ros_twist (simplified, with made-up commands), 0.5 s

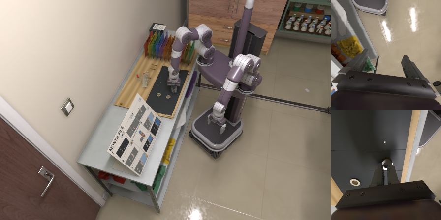R 331 -247 33, 2 0 -100, -63 77 -2, 14. L 399 230 115, 0 0 -100, 0 100 0, 94. Base. Camera 1134 680 1482, -35 -47 -81, -74 67 -6

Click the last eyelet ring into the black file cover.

right_twist: {linear: {x: 0.017, y: -0.006, z: 0.042}, angular: {x: 0.00, y: -0.03, z: 0.00}}
right_gripper: {position: 0.014}
left_twist: {linear: {x: 0.005, y: -0.002, z: -0.003}, angular: {x: 0.00, y: 0.00, z: 0.00}}
left_gripper: {position: 0.094}
cmd_vel: {linear: {x: 0.000, y: 0.000}, angular: {z: 0.000}}
